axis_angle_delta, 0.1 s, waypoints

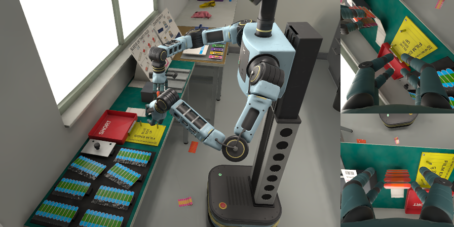R 502 -59 938, -2 0 -100, 10 99 0, 92, tips 18 -54 131, 19 54 132, -19 39 132, -19 -39 132. L 521 148 948, 41 -49 -76, -31 71 -63, 13, tips 19 15 131, 19 -15 131, -19 -15 131, -19 15 131. Base. Camera 335 1083 1675, 9 -79 -60, -100 -8 -3

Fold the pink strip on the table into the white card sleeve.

right position: 0.4 -0.1 -1.1; rotation: -0.02 0.90 -0.44 0.2; gripper: 9.1; thumb: 0.0 0.0 0.0; index: 0.0 0.0 0.0; middle: 0.0 -0.4 0.0; ring: 0.0 0.4 0.0
left position: 0.0 0.1 0.0; gripper: 1.4; thumb: 0.0 0.0 0.0; index: 0.0 0.0 -0.1; middle: 0.0 0.0 0.0; ring: 0.0 0.0 -0.1
base: 0.0 0.0 0.0
